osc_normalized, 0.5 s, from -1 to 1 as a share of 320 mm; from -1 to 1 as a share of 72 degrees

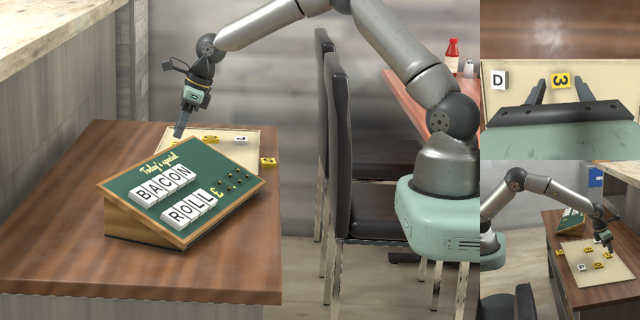R 668 -238 56, 35 3 -94, 8 -100 0, 56. Camera 459 1718 590, 2 -95 -30, -100 -4 3

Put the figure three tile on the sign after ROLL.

[0.001, -0.001, -0.026, 0.000, 0.000, 0.000, -0.03]
